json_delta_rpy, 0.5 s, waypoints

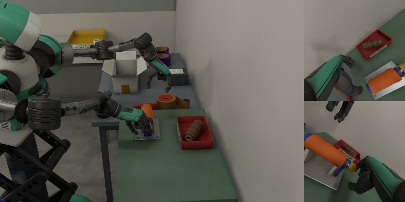R 536 31 69, 33 7 -94, 92 18 34, 22, tips 14 21 124, 14 73 125, 7 43 73, -10 41 65, -22 39 60. L 574 215 180, -20 -3 -98, -95 -23 21, 67, tips 15 -6 124, 24 -88 125, 6 -88 125, -10 -40 66, -21 -39 60. Camera 792 -1063 819, -17 86 -48, 98 18 -1

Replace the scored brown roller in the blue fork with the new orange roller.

{"right": {"position": {"x": -0.5, "y": -8.1, "z": 4.0}, "rotation": {"roll": -0.4, "pitch": 0.1, "yaw": 2.0}, "grip": 0.26, "thumb": {"thumb_x": 0.5, "thumb_y": -4.0, "thumb_z": 0.0}, "index": {"index_x": 4.0, "index_y": 1.0, "index_z": 1.0}, "middle": {"middle_x": 0.0, "middle_y": 0.2, "middle_z": 0.6}, "ring": {"ring_x": 0.0, "ring_y": -0.5, "ring_z": 0.5}, "little": {"little_x": 0.3, "little_y": -0.1, "little_z": 0.1}}, "left": {"position": {"x": -1.2, "y": 6.1, "z": 0.0}, "rotation": {"roll": 0.2, "pitch": -0.3, "yaw": 0.1}, "grip": 0.70, "thumb": {"thumb_x": 0.1, "thumb_y": 0.8, "thumb_z": 0.2}, "index": {"index_x": 0.0, "index_y": -0.2, "index_z": 0.0}, "middle": {"middle_x": 0.0, "middle_y": -0.2, "middle_z": 0.0}, "ring": {"ring_x": 0.0, "ring_y": 0.0, "ring_z": 0.2}, "little": {"little_x": 0.2, "little_y": 0.0, "little_z": 0.0}}}
